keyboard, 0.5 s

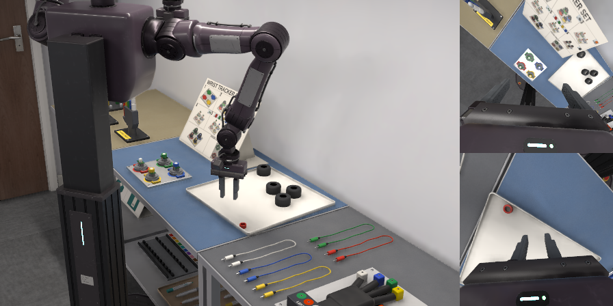R -3 887 1776, 0 100 0, -95 0 32, 34. L -207 469 2189, 0 100 0, 94 0 -34, 110. Base. Camera 971, 0 38 92, 100 0 0

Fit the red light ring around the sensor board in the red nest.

R> d41 f8 s68 e29
